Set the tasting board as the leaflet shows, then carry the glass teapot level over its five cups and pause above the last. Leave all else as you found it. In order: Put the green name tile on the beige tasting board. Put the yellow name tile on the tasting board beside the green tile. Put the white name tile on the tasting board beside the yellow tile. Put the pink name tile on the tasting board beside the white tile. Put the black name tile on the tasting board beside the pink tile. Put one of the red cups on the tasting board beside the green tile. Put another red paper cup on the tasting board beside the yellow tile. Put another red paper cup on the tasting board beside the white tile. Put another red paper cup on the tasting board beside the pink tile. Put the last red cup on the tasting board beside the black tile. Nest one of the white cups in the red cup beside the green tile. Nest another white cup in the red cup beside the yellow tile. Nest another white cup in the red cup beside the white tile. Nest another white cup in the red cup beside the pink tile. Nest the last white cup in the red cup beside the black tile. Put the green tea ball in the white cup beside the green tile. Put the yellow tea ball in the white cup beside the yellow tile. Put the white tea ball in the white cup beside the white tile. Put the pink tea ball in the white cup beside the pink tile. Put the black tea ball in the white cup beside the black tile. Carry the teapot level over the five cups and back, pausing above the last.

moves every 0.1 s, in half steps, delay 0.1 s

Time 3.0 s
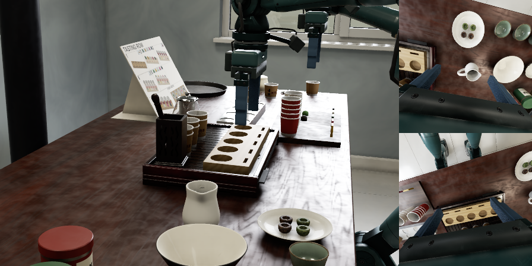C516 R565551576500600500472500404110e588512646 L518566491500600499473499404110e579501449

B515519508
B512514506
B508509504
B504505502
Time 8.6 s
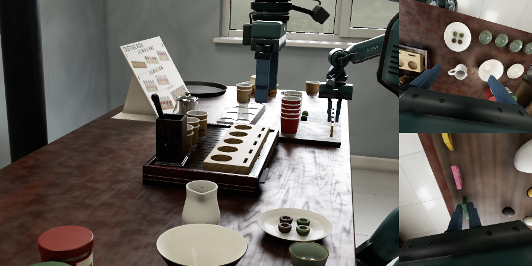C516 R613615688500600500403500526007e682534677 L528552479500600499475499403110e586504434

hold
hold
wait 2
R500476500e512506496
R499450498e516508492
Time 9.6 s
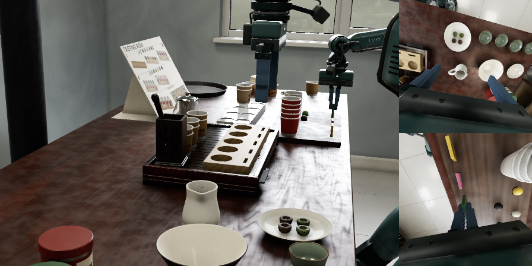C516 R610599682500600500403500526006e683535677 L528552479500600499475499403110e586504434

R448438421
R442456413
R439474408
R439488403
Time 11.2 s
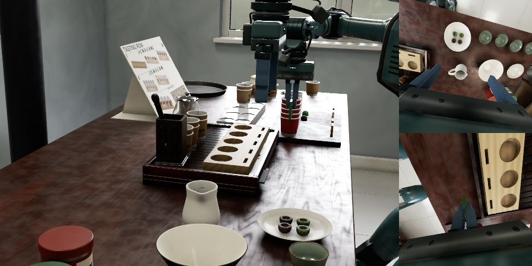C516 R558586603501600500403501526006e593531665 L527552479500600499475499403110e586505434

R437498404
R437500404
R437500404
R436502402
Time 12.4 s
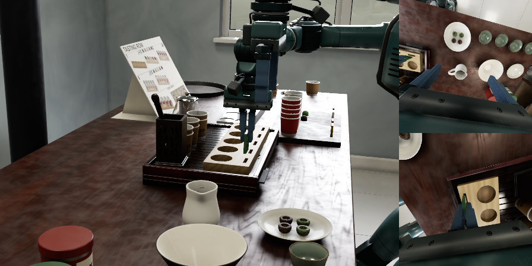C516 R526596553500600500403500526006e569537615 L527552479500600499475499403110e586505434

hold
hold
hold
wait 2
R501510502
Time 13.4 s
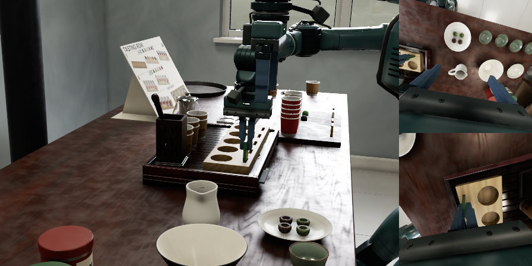C516 R526601554500600500403500526006e569540615 L527552479500600499475499403110e586505434

R500528500
R500518500
R500506500
hold
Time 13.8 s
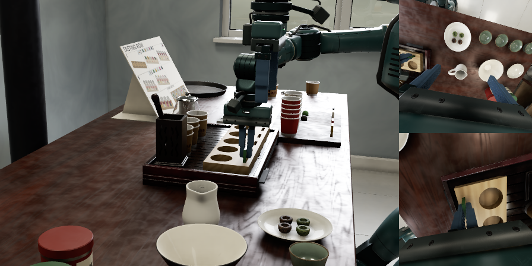C516 R526605554500600500403500526006e569542615 L528552479500600499475499403110e586505434

hold
R500500500500500500518
hold
hold
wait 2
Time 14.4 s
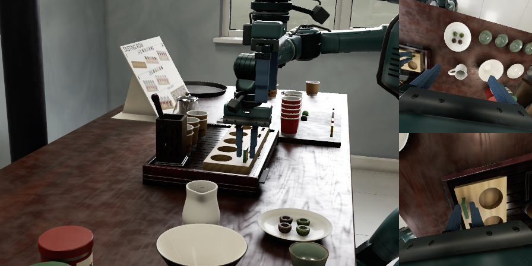C516 R526605554500600500403500526024e569542615 L527552479500600499475499403110e586505434

hold
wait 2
R500476500
R503452505
R524444533
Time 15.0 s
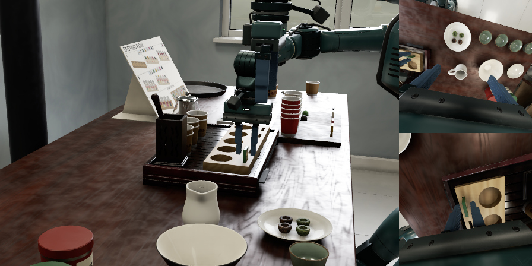C516 R526600554500600500403500526024e569539616 L527552479500600499475500403110e586505434

R549454565
R564470584
R568484589
R570494588
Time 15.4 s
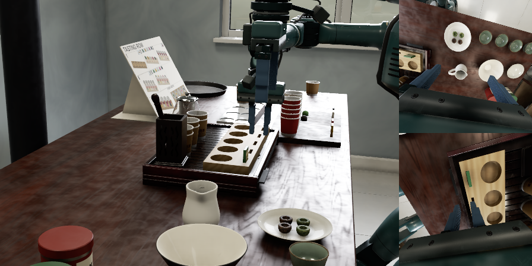C516 R538592570499600500403499526024e574535636 L528552480500600499475500403110e586505434

R571500590
R571504590
R569504590
R569504590
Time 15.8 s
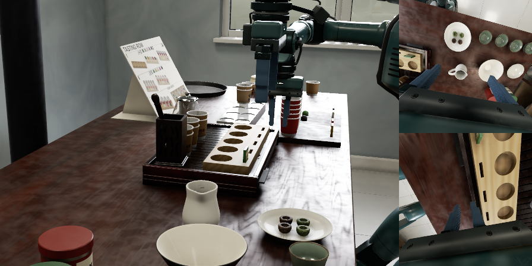C516 R553593589499600500403499526024e585535657 L527552479500600499475500403110e586505434

R571504590
R571504590
R569504590
R569506590
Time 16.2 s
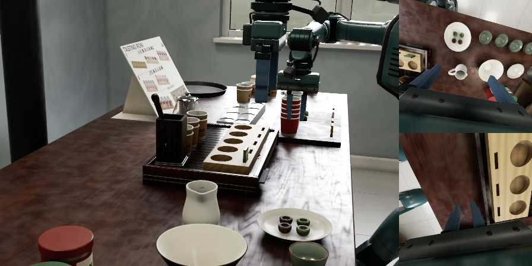C516 R568593608499600500403499526024e604535674 L527552479500600499475500403110e586505434

R569506590
R570504588
R570502588
R569502590
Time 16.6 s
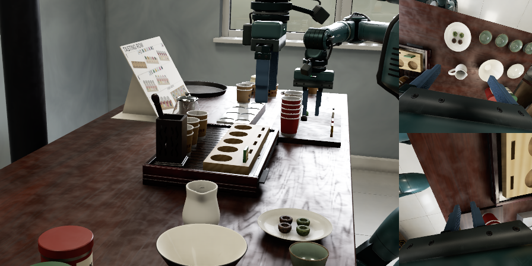C516 R582594627499600500403499526024e631536685 L527552479501600499475500403110e586505434

R569504590
R568510589
R565516586
R562528581
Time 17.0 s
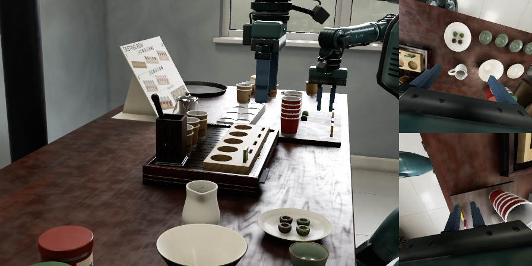C516 R597596646499600500403499526024e662536685 L528552479500600499475500403110e586505434

R555538571e593500475
R534540543e550502483
R512534514e510502497
R501520502e495500503
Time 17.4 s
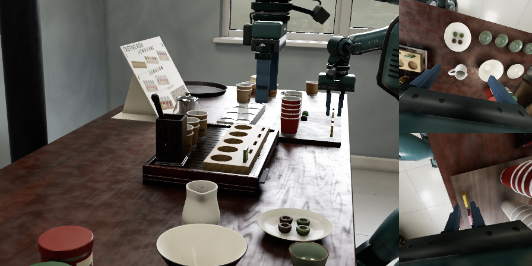C516 R605604656500600500403500526024e674536681 L528552479500600499475500403110e586505434

Re496500502
R500500500500500500500
hold
hold
R500522500
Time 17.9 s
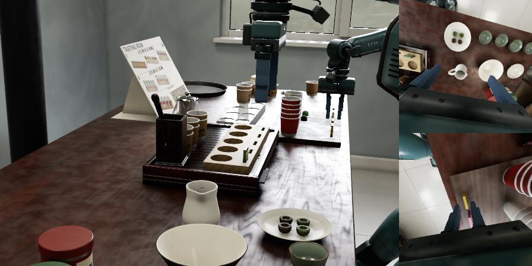C516 R605605656500600500403500526024e674536681 L527552479500600499475499403110e586505434

R500542500
R500550500
R500544500
R502526499
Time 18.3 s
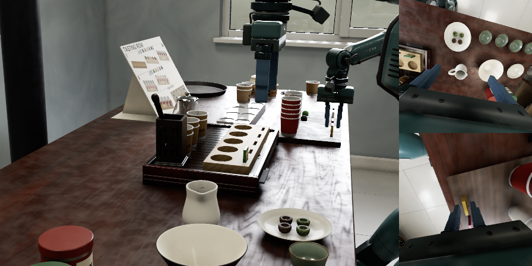C516 R604614656500600500403500526024e671536682 L527552479500600499475499403110e586505434

hold
hold
R500500500500500500476
hold
hold
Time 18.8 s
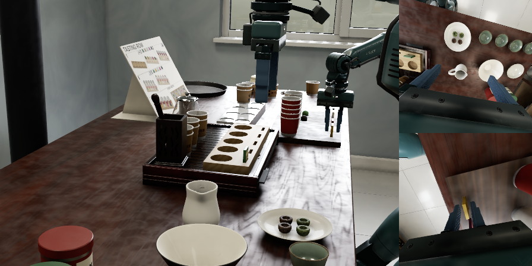C516 R605615656500600500403500526019e671537682 L527552479500600499475499403110e586505434

hold
hold
hold
hold
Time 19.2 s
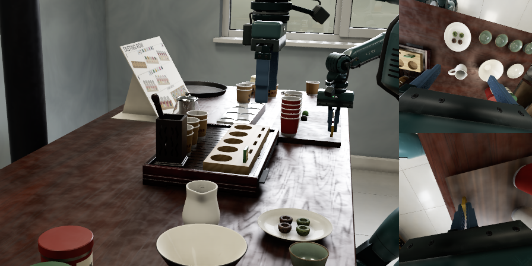C516 R605615656500600500403500526006e671537682 L527552479500600499475499403110e586505434

hold
R500476500
R495452496
R476446474
R453452448
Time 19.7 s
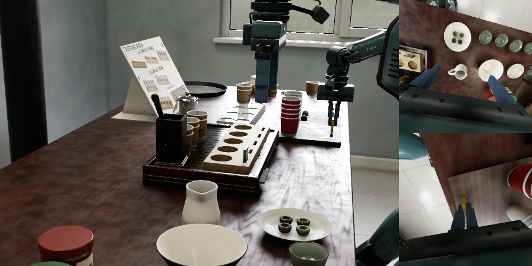C516 R603607654500600500403500526006e670536682 L528552479500600499475499403110e586505434

R437462431
R433468422e378500520
R432476420e368494510
R428480420e366492497
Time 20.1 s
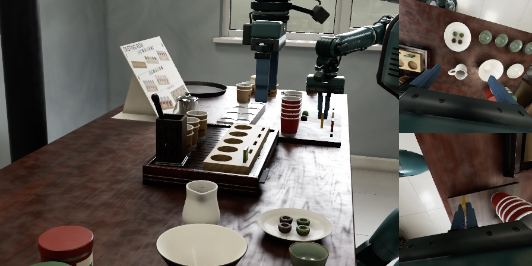C516 R589600638500600500403500526006e645537686 L527552479500600499475499403110e586504434

R429484419e368494485
R429482419
R429482419
R428482418
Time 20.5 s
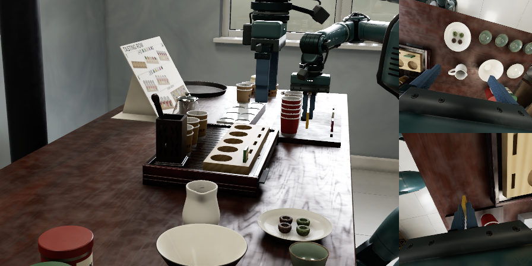C516 R573596620500600500403500526006e617536681 L528552479500600499475499403110e586505434

R428482418
R429482419e404488439
R429482419
R428484420
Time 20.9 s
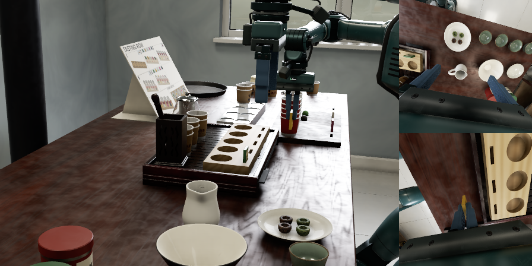C516 R558593603501600500403501526006e596534667 L528552479500600499475499403110e586505434

R429484419
R429484419
R428488418
R428498420
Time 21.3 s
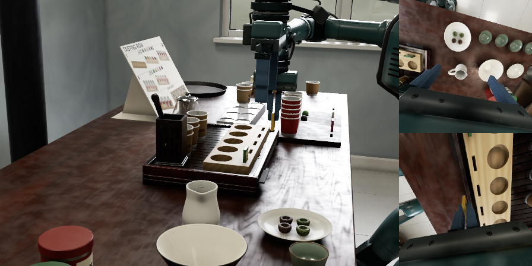C516 R543589585501600500403501526006e581533650 L528552479500600499475499403110e586505434

R432518425
R442534435
R465538462
R486534487
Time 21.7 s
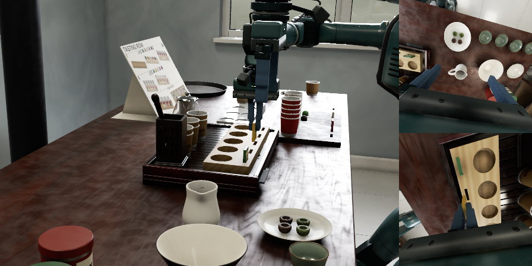C516 R531595572501600500403501526006e573536634 L527552479500600499475499403110e586505434

R498522501
hold
hold
hold
hold
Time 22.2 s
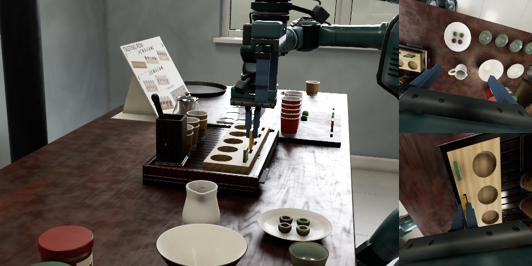C516 R531597572500600500403500526006e573537634 L527552479500600499475499403110e586505434

hold
R499510503
R499518503
R498522501
R497520499
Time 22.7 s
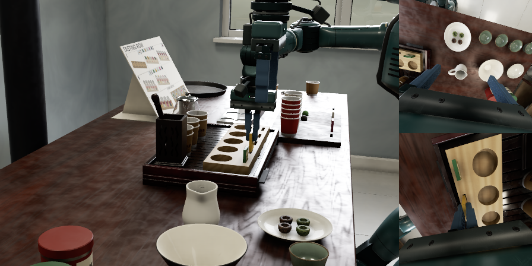C516 R531600572500600500403500526006e573539634 L527552479500600499475499403110e586505434

R500522500
R500524500
R500516500
R500506500
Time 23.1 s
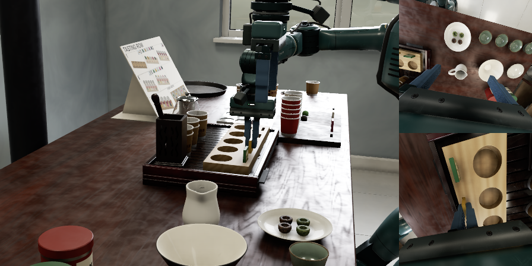C516 R531605572500600500403500526006e573541634 L528552479500600499475499403110e586505434

hold
hold
R500502500500500500518
hold
hold
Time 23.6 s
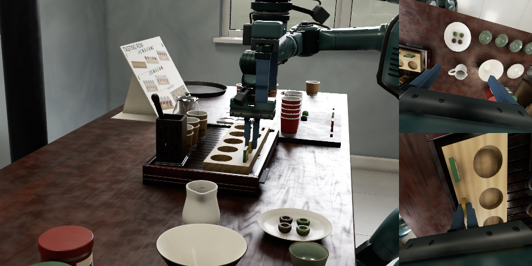C516 R531605572500600500403500526016e573541634 L528552479500600499475499403110e586505434

hold
hold
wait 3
R500474500
R503450505
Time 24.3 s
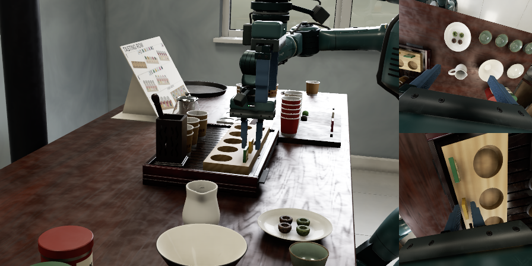C516 R531604572500600500403500526024e573540634 L527552479500600499475499403110e586505434

R521440532
R541444562
R553452581
R556458586e551470586
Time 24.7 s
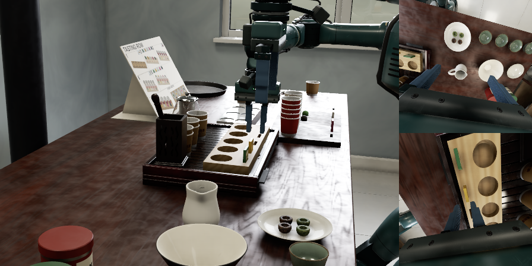C516 R537592581500600500403500526024e579534647 L527552479500600499475500403110e586505434

R556464588
R559470589
R562480590
R560486591
